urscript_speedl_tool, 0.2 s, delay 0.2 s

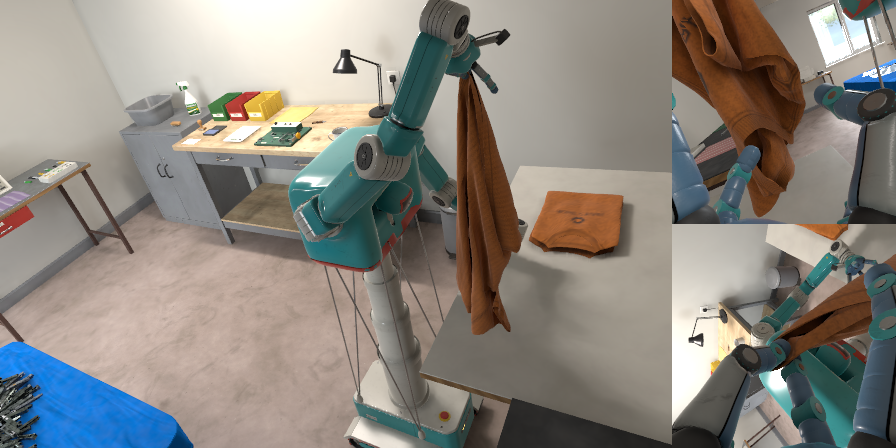R 202 366 1057, 26 70 66, -77 57 -30, 0, tips 0 -2 123, 75 0 122, 0 4 127, -75 0 122. L 239 992 1224, -66 -32 -69, -60 -33 73, 62, tips 0 38 123, 96 0 108, 0 -38 123, -95 0 110. Base. Camera 2000, -13 54 83, 97 23 0

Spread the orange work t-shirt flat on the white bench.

speedl(in_tool([0.000, 0.000, 0.000, 0.00, 0.00, 0.00]), a=5) # right
rq_move(255) # right
set_thumb([0.000, 0.000, 0.000]) # right
set_index([0.000, 0.000, 0.000]) # right
set_middle([0.000, 0.000, 0.000]) # right
set_ring([0.000, 0.000, 0.000]) # right
speedl(in_tool([-0.020, 0.002, 0.077, 0.12, 0.04, 0.09]), a=5) # left
rq_move(135) # left
set_thumb([0.000, 0.016, 0.006]) # left
set_index([0.000, 0.000, 0.000]) # left
set_middle([0.000, -0.032, 0.005]) # left
set_ring([0.004, 0.000, 0.003]) # left
set_base([0.000, 0.000, 0.00])
